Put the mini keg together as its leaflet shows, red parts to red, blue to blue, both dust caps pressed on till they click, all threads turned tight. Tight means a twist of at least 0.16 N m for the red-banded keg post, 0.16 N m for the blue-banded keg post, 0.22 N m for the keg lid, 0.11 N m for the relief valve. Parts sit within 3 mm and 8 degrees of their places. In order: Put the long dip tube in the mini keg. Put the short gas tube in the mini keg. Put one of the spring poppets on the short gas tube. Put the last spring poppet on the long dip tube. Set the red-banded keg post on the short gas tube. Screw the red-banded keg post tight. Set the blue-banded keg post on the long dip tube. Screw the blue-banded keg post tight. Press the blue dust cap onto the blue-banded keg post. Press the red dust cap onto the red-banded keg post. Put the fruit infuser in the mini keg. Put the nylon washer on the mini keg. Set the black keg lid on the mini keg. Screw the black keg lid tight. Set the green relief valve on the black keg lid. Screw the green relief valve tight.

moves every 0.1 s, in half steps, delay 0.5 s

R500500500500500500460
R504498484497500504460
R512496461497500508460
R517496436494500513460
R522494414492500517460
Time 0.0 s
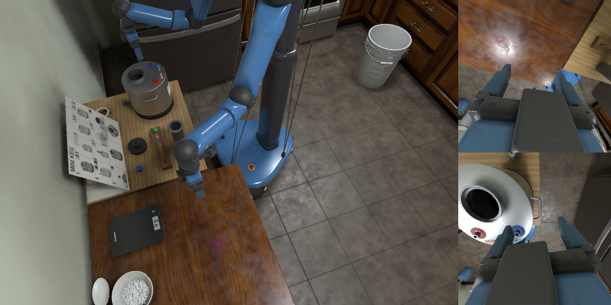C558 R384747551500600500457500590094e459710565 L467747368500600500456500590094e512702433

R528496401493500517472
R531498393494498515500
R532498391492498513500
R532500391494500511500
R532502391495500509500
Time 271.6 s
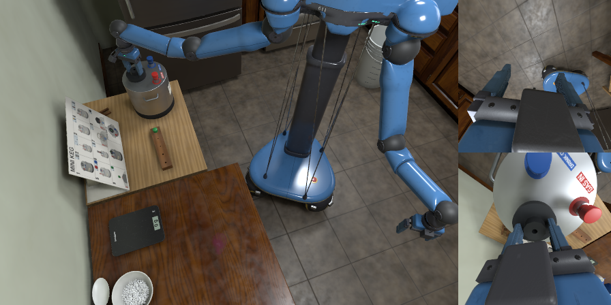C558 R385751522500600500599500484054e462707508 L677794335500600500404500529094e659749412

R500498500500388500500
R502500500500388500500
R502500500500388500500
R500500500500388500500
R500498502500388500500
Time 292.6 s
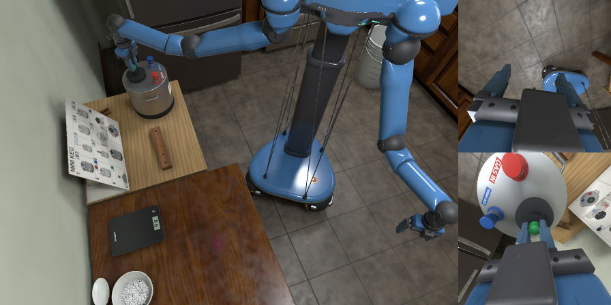C558 R384745522500600500460500409022e461705507 L677794335500600500404500529094e659749412

hold
hold
hold
R500502500500546500500
R500502500500592500500
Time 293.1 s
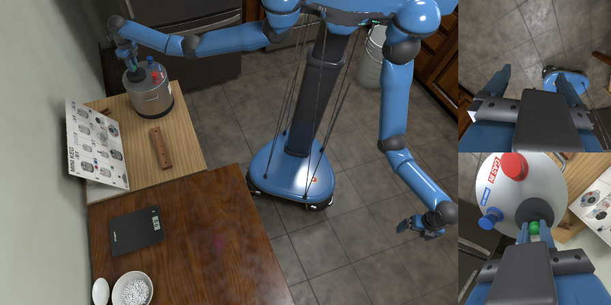C558 R384746522500600500460500409022e461705508 L677794335500600500404500529094e659749412

R498502500500606500500
R498502500500608500500
R498502500500610500500
R498502500500610500500
R498502500500608500500
R498502500500608500500
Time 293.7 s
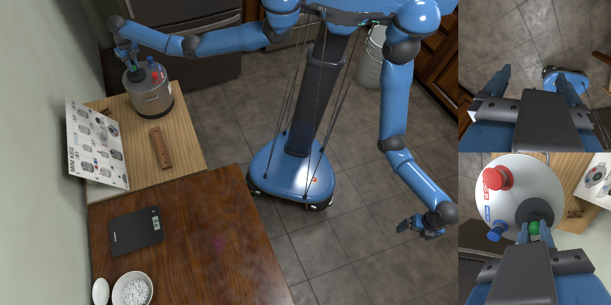C558 R384746522500600500418500443022e461705507 L677794335500600500404500529094e659749412

R498502500500610500500
R498502502500610500500
R498502502500608500500
R498502502500608502500
R500502502500608502500
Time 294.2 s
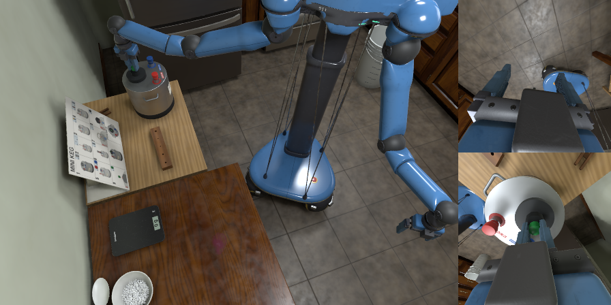C558 R384746522500600500409500542022e461705507 L677794335500600500404500529094e659749412

R500502502500610500500
R500502502500610500500
R500502500500610502500
R500502502500608502500
R500502502500608500500
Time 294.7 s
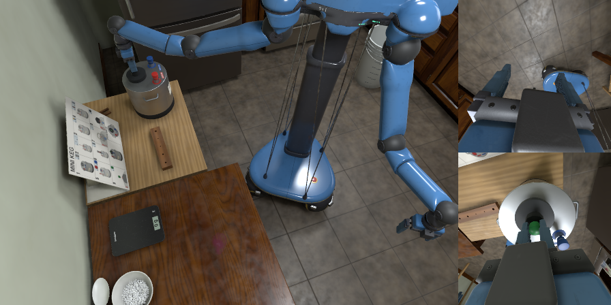C558 R384746522500600500491500600022e461705507 L677794335500600500404500529094e659749412

R500502502500610500500
R500502500502610500500
R500502500502610500500
R500502500500608502500
R500500500502608500500
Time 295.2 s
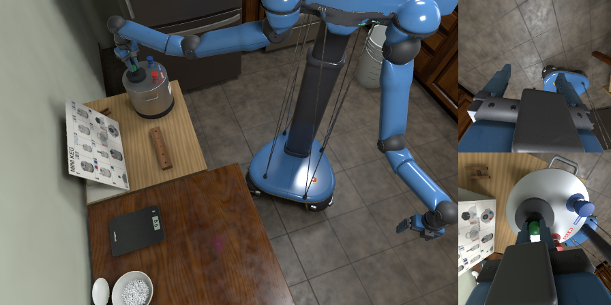C558 R384746522500600500581500558022e461705508 L677794335500600500404500529094e659749412

R500500500502610500500
R500500500500610502500
R500500500500608500500
R500500500502608500500
R500500500502602500500
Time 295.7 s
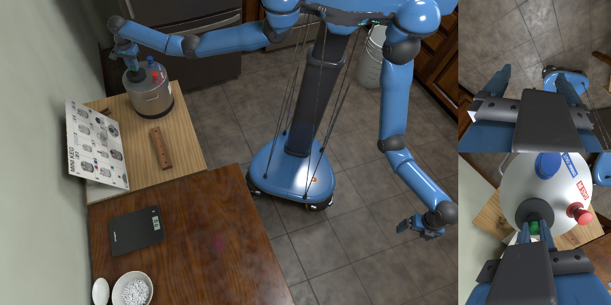C558 R384746522500600500591500459022e461705508 L677794335500600500404500529094e659749412

R500500500500562500500
R500500500502522500500
hold
hold
R500500500500500500511
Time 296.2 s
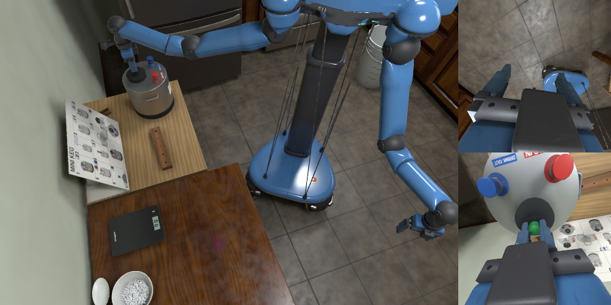C558 R384746522500600500512500401022e461705508 L677794335500600500404500529094e659749412

hold
hold
hold
hold
hold
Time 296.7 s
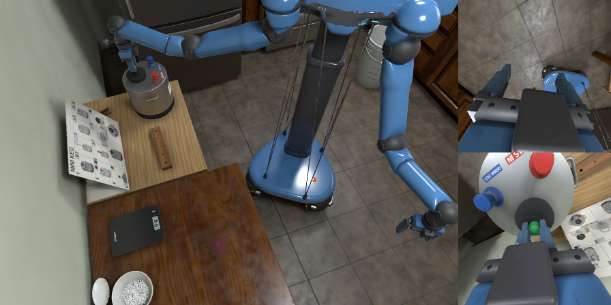C558 R384746522500600500502500400022e461705508 L677794335500600500404500529094e659749412

R500500500500492500500
R500500500500450500500
R500498500500408500500
R500498500500388500500
R500500500500384500500
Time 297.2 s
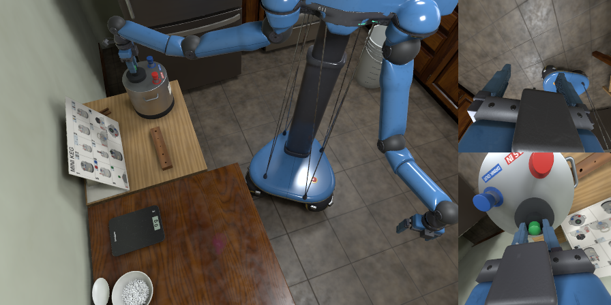C558 R384746522500600500502500400033e461705507 L677794335500600500404500529094e659749412

R500500502500384500500
R502500502500386500500
R502498500500386500500
R500498500500384500500
R500500500500384500500
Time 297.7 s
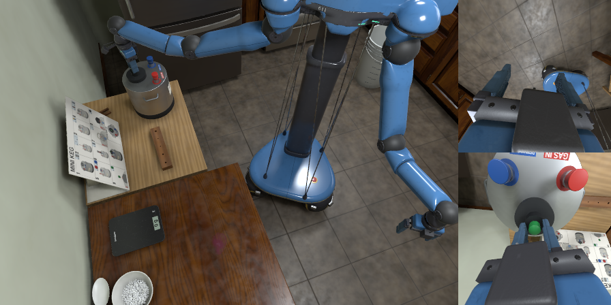C558 R384746522500600500574500433033e461705507 L677794335500600500404500529094e659749412

R500500500500386500500
R500500500500386498500
R500498500500384500500
R500498500500384500500
R500498502500384500500
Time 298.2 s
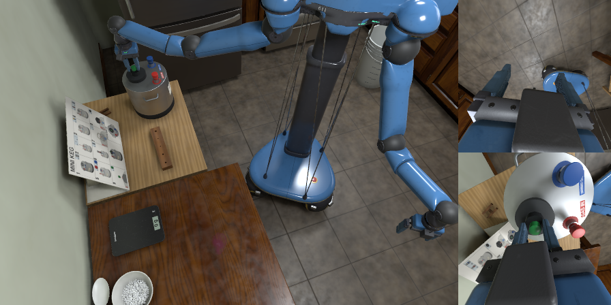C558 R384746522500600500593500536033e461705508 L677794335500600500404500529094e659749412

R500498500500386500500
R500500500500386500500
R500500500500384500500
R500498500500384500500
R502498502500386500500
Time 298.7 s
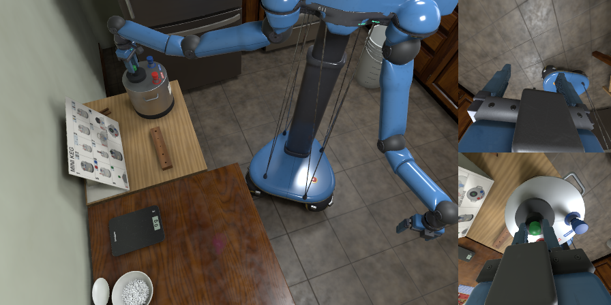C558 R384746522500600500510500599033e461705508 L677794335500600500404500529094e659749412

R502500502500386500500
R500500500500384500500
R500498500500392500467
R500498500500434500500
R500500500500478500500
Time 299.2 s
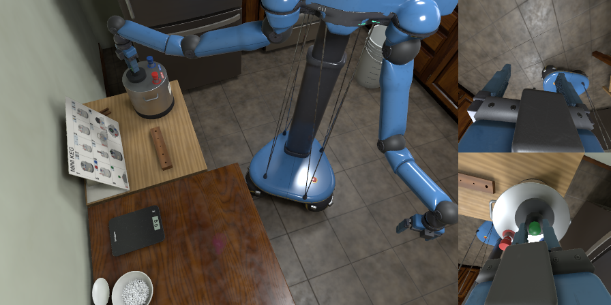C558 R384746522500600500416500554033e461705508 L677794335500600500404500529094e659749412

hold
hold
hold
R500500500500508500500
R500500500500548500500
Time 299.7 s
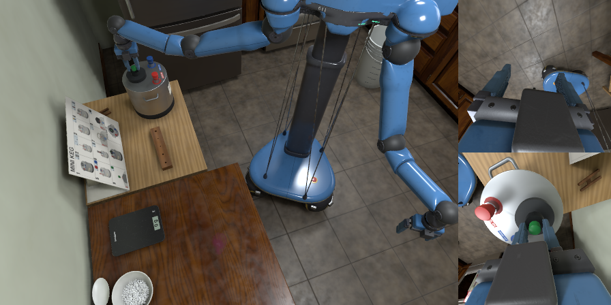C558 R384746522500600500401500484026e461704508 L677794335500600500404500529094e659749412

R500500500500592500500
R500500500500612500500
R500500500502616500500
R500500500502616500500
R500500500500616500500
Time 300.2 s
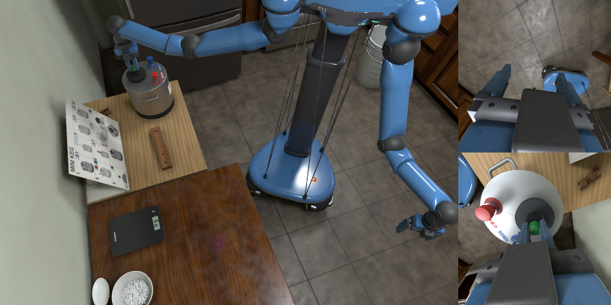C558 R384746522500600500400500499023e461705508 L677794335500600500404500529094e659749412

R500500500502614500500
R500500500502614500500
R500500500500616500500
R500500502502616500500
R500500502502616500500
